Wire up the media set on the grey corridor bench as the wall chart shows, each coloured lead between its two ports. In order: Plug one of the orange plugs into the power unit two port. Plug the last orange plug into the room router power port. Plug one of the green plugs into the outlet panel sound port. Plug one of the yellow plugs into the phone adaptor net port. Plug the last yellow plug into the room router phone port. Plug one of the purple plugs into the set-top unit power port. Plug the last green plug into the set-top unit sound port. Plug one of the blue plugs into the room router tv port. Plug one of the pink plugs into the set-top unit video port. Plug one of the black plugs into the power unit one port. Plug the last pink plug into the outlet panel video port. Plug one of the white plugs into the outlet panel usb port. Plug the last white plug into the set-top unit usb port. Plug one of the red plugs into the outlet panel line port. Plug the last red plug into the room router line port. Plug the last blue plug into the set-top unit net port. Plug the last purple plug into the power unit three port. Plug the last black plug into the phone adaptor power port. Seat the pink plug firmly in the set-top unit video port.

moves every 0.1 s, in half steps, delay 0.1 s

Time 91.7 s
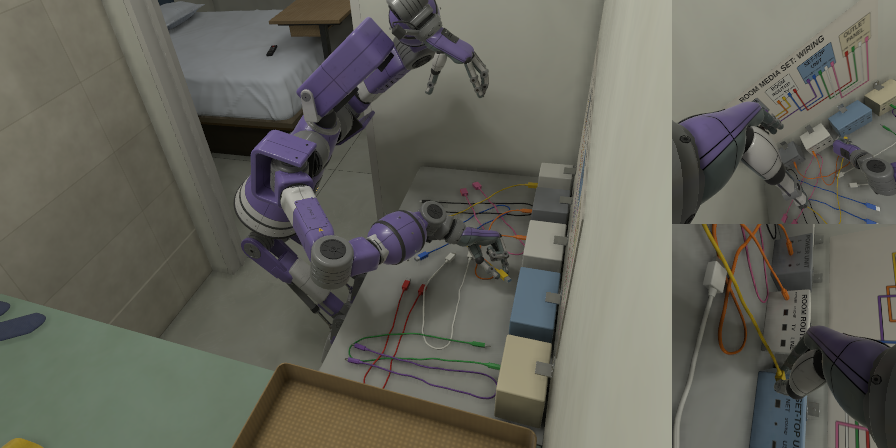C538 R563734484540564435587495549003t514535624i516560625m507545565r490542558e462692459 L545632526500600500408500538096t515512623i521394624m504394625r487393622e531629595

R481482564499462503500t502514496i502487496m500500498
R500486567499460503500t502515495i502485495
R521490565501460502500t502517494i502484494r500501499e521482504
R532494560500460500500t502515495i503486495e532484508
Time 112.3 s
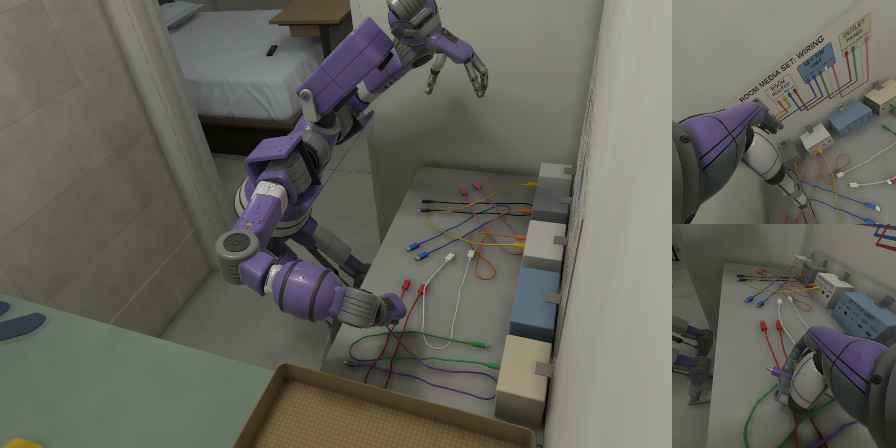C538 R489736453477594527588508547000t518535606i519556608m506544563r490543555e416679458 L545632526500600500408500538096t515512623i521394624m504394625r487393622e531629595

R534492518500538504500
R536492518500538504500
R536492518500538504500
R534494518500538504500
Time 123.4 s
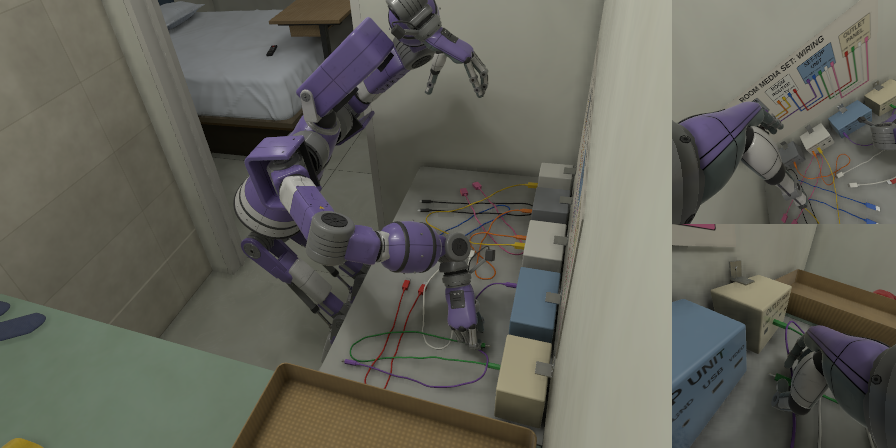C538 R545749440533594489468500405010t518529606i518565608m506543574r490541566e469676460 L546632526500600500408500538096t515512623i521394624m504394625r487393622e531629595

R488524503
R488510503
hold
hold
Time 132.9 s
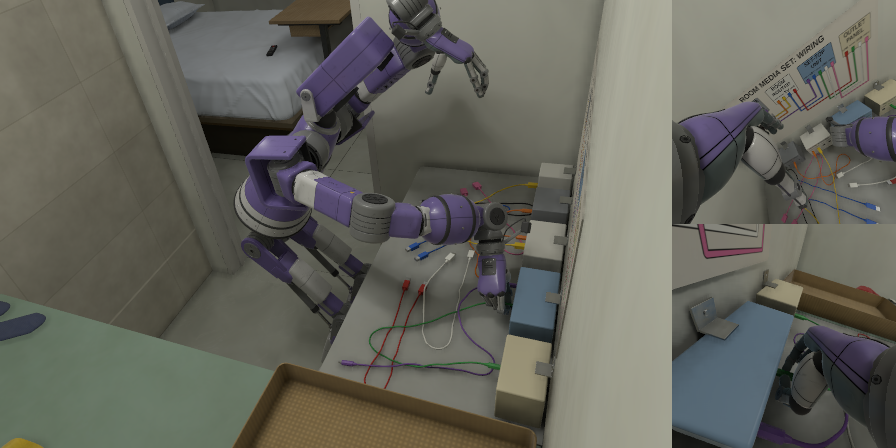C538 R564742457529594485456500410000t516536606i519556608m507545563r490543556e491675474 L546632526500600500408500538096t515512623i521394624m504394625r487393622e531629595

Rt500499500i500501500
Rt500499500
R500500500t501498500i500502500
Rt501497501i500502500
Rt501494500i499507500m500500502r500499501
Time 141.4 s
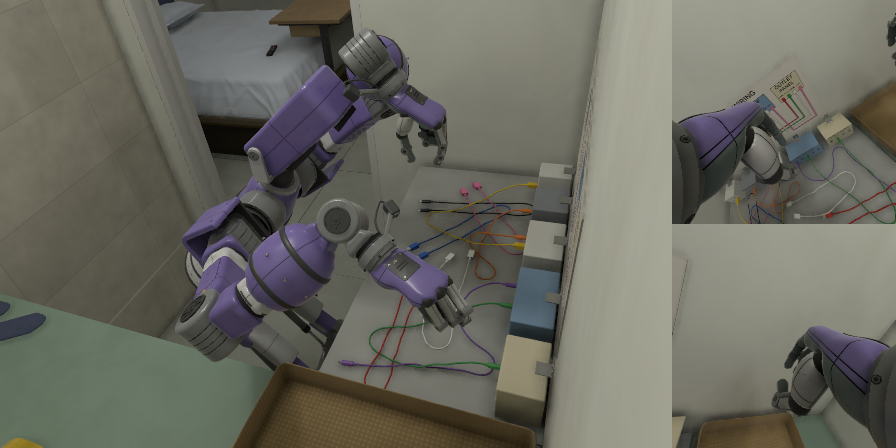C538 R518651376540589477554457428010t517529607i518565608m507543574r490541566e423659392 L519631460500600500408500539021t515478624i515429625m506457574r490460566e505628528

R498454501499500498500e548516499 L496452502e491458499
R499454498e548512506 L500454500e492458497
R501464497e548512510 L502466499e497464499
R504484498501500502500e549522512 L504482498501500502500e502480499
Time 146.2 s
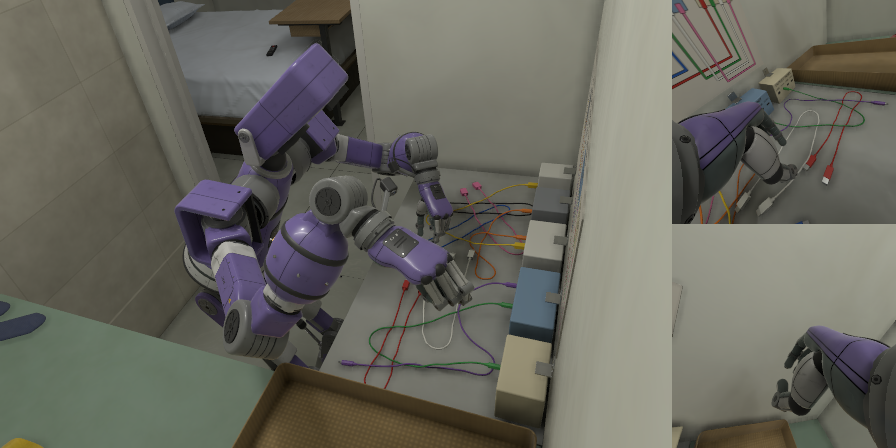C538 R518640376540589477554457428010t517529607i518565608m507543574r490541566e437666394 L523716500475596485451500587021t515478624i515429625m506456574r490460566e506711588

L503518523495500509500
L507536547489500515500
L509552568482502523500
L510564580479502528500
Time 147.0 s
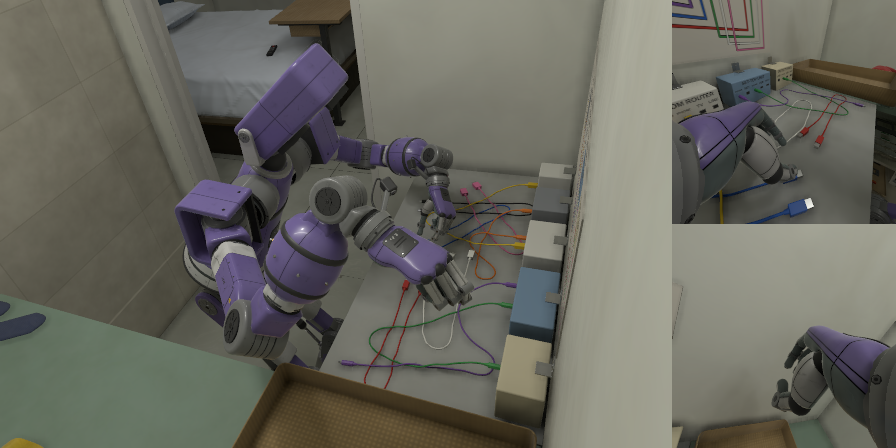C538 R518640376540589477554457428010t517529607i518565608m507543574r490541566e437666394 L525736523446577466451505587018t515477624i515430625m506457574r490460566e485716607

L503536523492502512500t500498500i500502500m499500500r500500499
Lt501488497i501512497m500500499r500500499
L498502501t499507502i499493502m500500501r500500501
Li499495501
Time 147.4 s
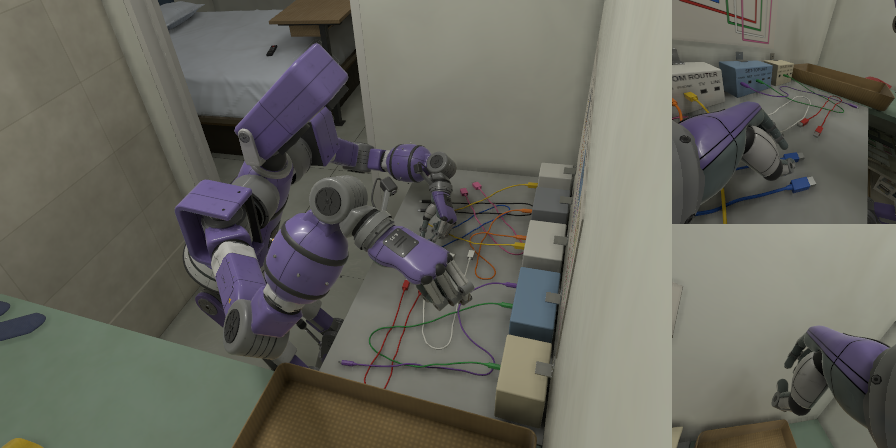C538 R518640376540589477554457428010t517529607i518565608m507543574r490541566e437666394 L525741526442573463452506588003t516467622i516440624m506457573r490460565e483717607

hold
hold
L498510486t500501500
L495522472
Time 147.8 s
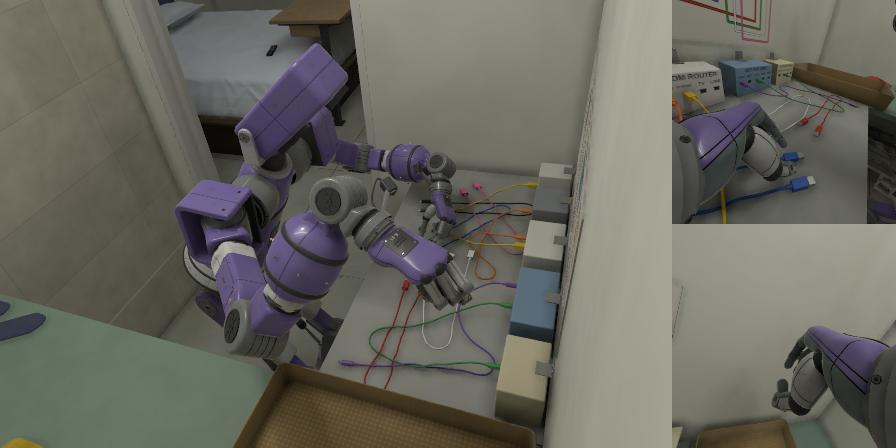C538 R518640376540589477554457428010t517529607i518565608m507543574r490541566e437666394 L525741525442573464452505588015t515474625i515433625m506456574r490460566e483718606

L494532470
L495534478
L497530488
L498522494
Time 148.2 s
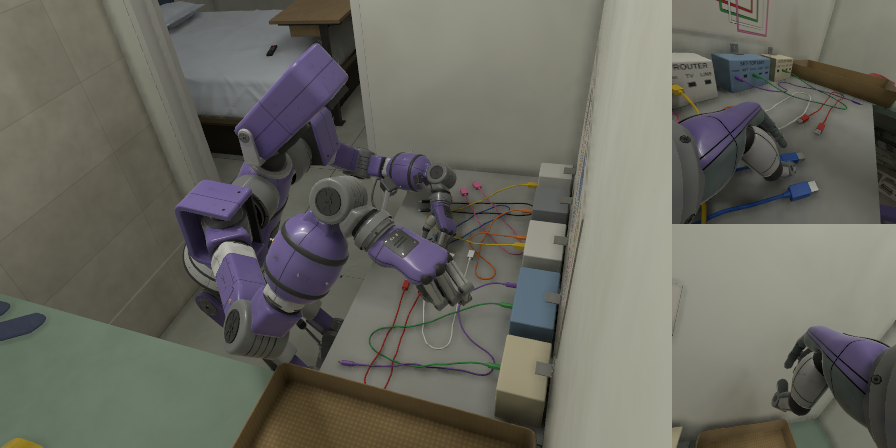C538 R518640376540589477554457428010t517529607i518565608m507543574r490541566e437666394 L524748520442573464452505588015t515474624i515433625m506456574r490460566e482721603

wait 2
L498504501
Lt498495500i500504500
hold
Li500504500
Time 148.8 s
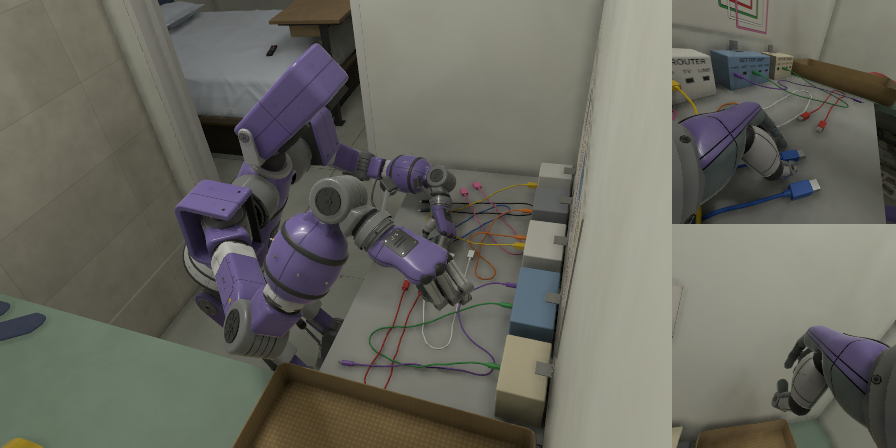C538 R518640376540589477554457428010t517529607i518565608m507543574r490541566e437666394 L524749520442573464452505588012t517473625i515434625m506457574r490460566e482721603

L500504500t498495500i500504500
Lt498495500i500504500
Li500504500
Lt497494499i500505500
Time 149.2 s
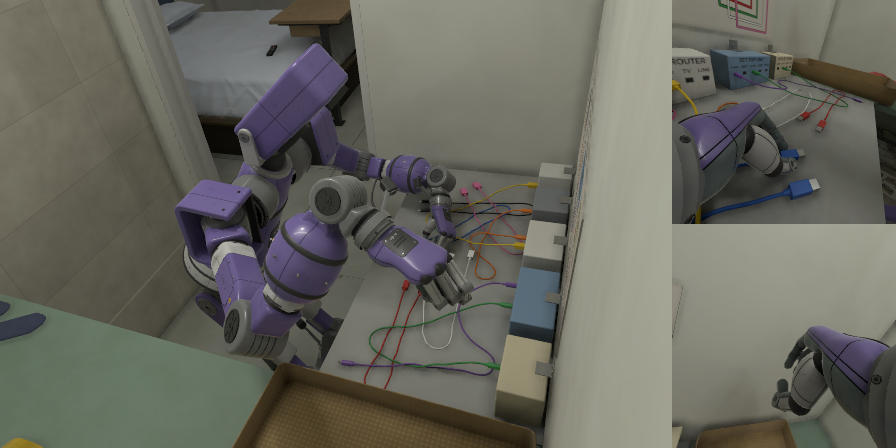C538 R518640376540589477554457428010t517529607i518565608m507543574r490541566e437666394 L524749520442573464452505588005t518468625i515439625m506457574r490460566e482721603

Lt497498499i500501500
Lt498493498i501505498m500500499r500500499
Lt498489496i502510496m500500497r500500497
Lt498486496i502512496
Lm500500497r500500497
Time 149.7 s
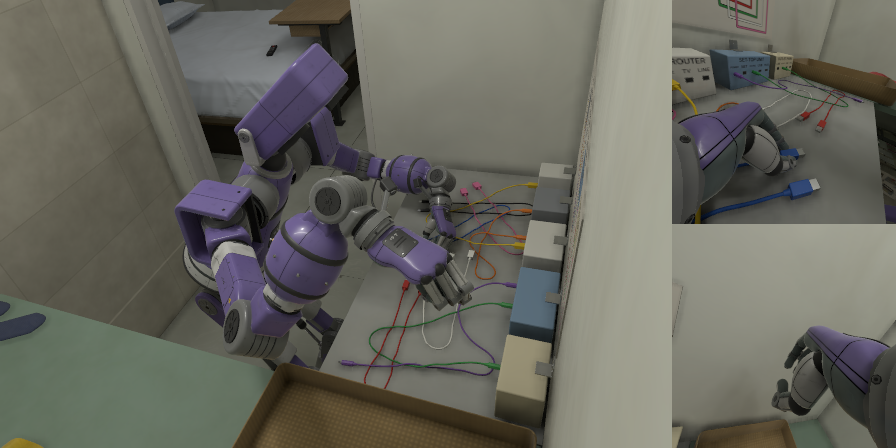C538 R518640376540589477554457428010t517529607i518565608m507543574r490541566e437666394 L524749520442573464452505588003t518467625i516441625m506456573r490460565e482721603

L500498500m500500497r500500497
L500490500m500500497
L500476500t499490497i502510497m500500497r500500497
L500460500t500494498i501506498m500500497r500499497
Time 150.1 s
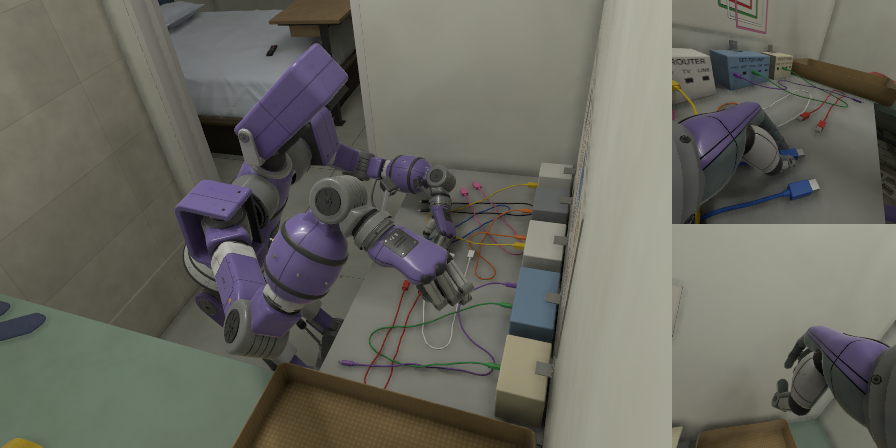C538 R518640376540589477554457428010t517529607i518565608m507543574r490541566e437666394 L524748520442573464452505588002t516466624i516441625m506456569r490460561e482721603

L500450500t501495498i501505498m500500497
L500446500m500500497
L500456500r500499500
L500478500
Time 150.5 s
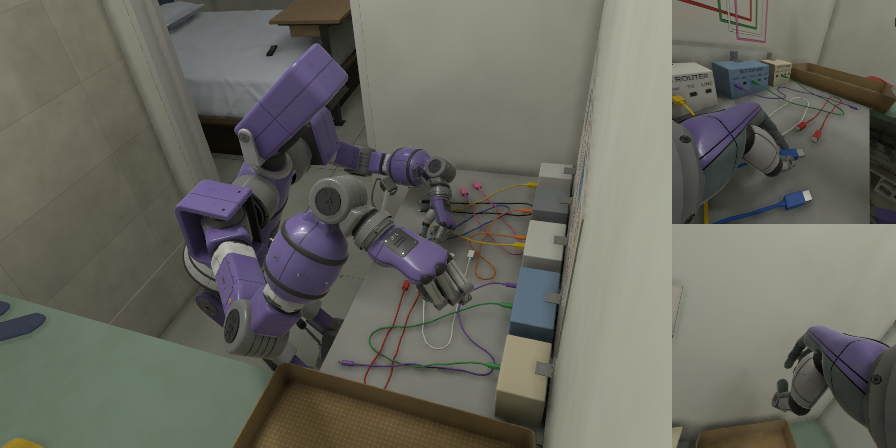C538 R518640376540589477554457428010t517529607i518565608m507543574r490541566e437666394 L524738520442573464452505588003t516466624i516440625m506456566r490459558e485718605

hold
hold
hold
hold
L510494498500484500500t502493498i501507498m500500501
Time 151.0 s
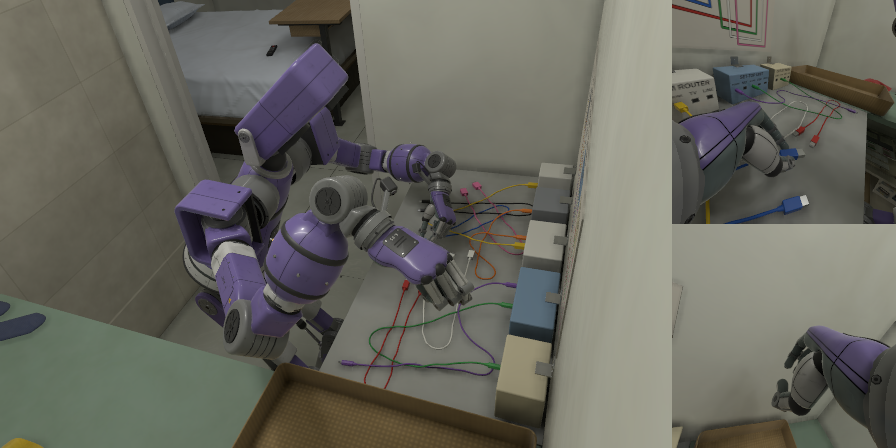C538 R518640376540589477554457428010t517529607i518565608m507543574r490541566e437666394 L524736520442573464452505588003t516466624i516440625m506456565r490458558e485717605

L518488497500468500500t502492498i501508498m500499500r500500499
L522486495500462500500m500499499r500499498
L522486495500460500500m500499498
L524488494500460500500
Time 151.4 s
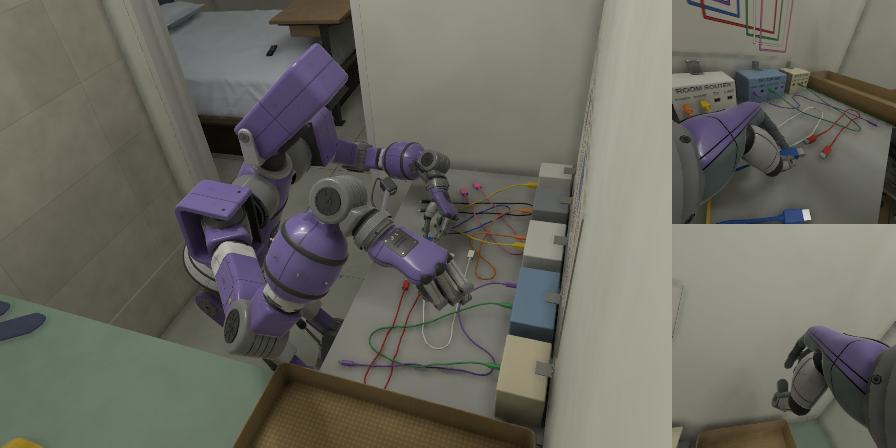C538 R518640376540589477554457428010t517529607i518565608m507543574r490541566e437666394 L528734519453573451432505573003t518466624i516440625m507455564r490457557e481717609

L524488494500462500500
L523490492500462500500
L523492492500460500500
L523492492500460500500
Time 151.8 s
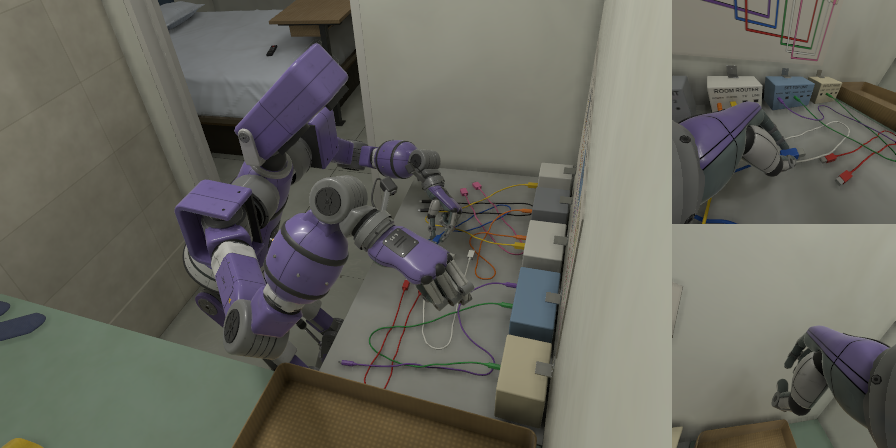C538 R518640376540589477554457428010t517529607i518565608m507543574r490541566e437666394 L534732517468573440414505551003t518466624i516440625m507455563r490457557e477717610

L525494492500460500500e485524485
L525496492500460500500
L525498492500460500500
L525496492500460500500i501508497m500500499r500500499
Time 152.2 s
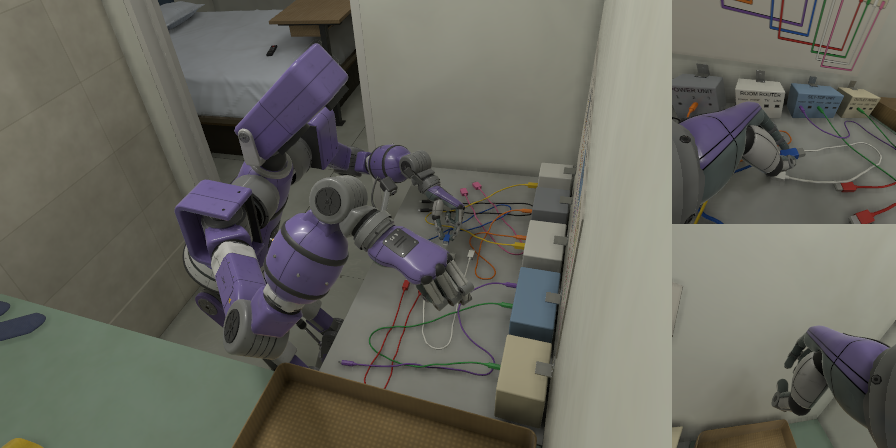C538 R518640376540589477554457428010t517529607i518565608m507543574r490541566e437666394 L540731515486573433403504525003t518466624i516440625m507455563r490457557e475722606

L524496490500460500500t500491498i501509497
L524498490500460500500
L524498490500460500500
L524498490500460500500i501508498
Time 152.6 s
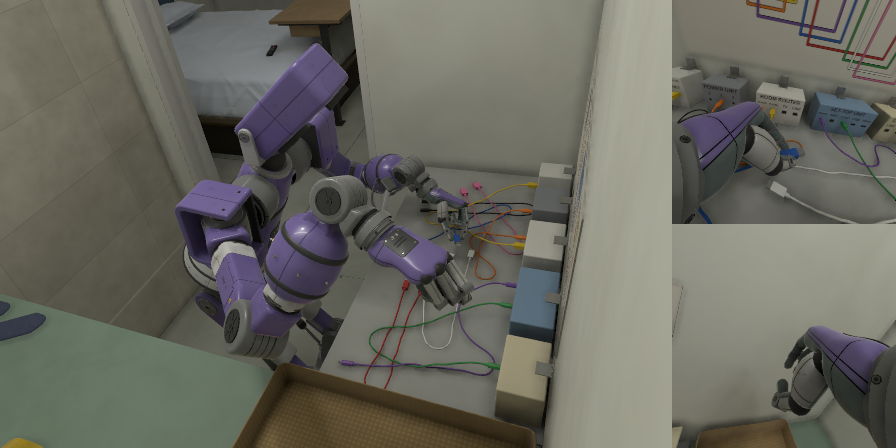C538 R518640376540589477554457428010t517529607i518565608m507543574r490541566e437666394 L545730514503573431400504501003t518466625i516441625m507455563r490457556e473728599

L526498489500460500500t501490497i502510497
L524500490501462502500t501488496i502512496
L524500490501462502500t501486495i502514495
L523500488502460499500t501484495i502516494
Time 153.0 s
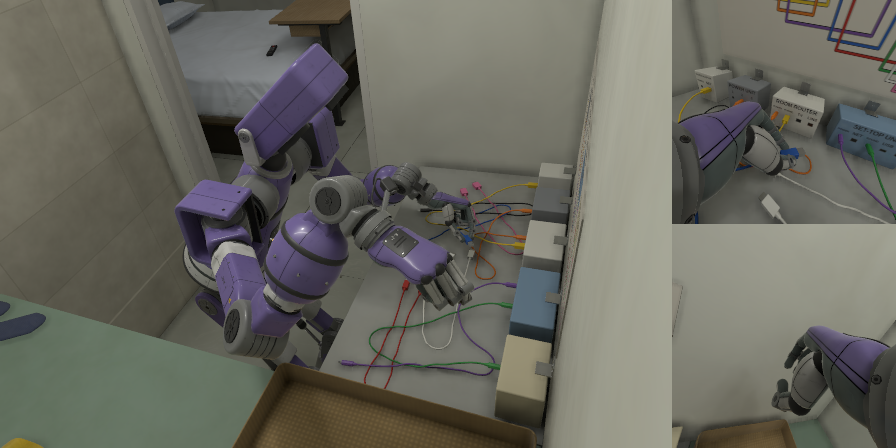C538 R518640376540589477554457428010t517529607i518565608m507543574r490541566e437666394 L551730511523573435405503469003t518465624i516441625m507455563r490457556e474737582

L525500487502460499500t501483494i503518493
L525502487500460500500t501485495i503516494
L525502487500460500500t500487496i502514495
L525502487500460500500t501485495i503516494
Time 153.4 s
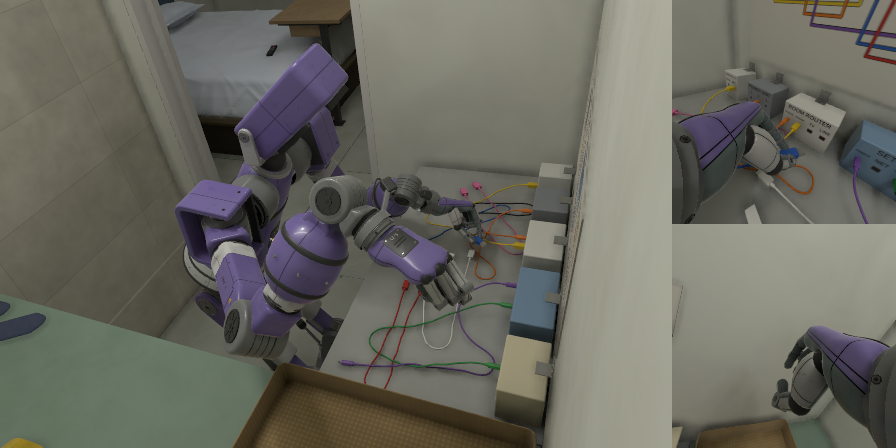C538 R518640376540589477554457428010t517529607i518565608m507543574r490541566e437666394 L556730510538573443415503447002t518465624i516441625m507455563r490457556e474740571

L527502486500460500500t501483494i503518493e527494445
L526506485500460500500t501485495i503516494e542484465
L525506487502462499500t501483494i503518493e549480473
L523508488501462502500t500489496i502512495e537484458
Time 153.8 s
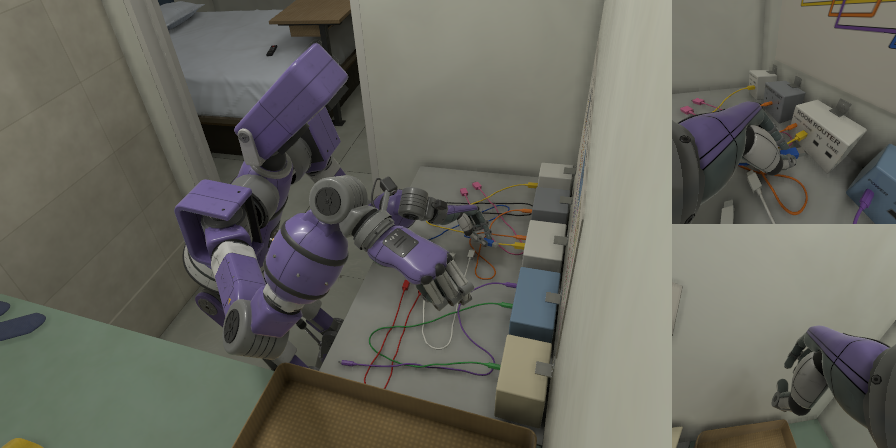C538 R518640376540589477554457428010t517529607i518565608m507543574r490541566e437666394 L563731507554573458436503423002t518465624i516441625m507455563r490457556e482738558

L525510487500462500500t500493498i501508497e524486444
L527518486500464500500
L525524487500468500500
L523526488500480500500
